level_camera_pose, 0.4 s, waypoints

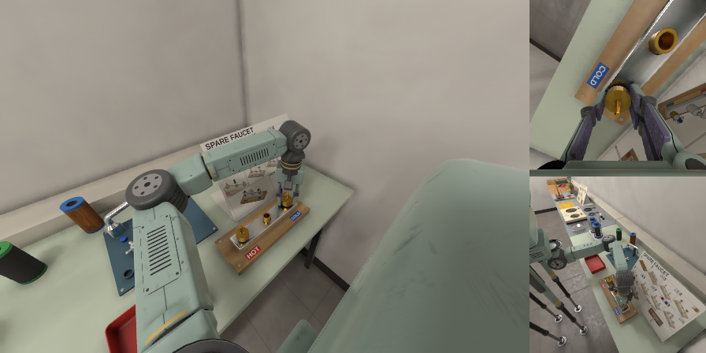R 80 464 444, 0 100 0, -98 0 18, 37. Base. Camera 535, 0 63 78, 100 0 0
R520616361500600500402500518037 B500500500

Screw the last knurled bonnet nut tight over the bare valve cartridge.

R520616362500600500402500520054
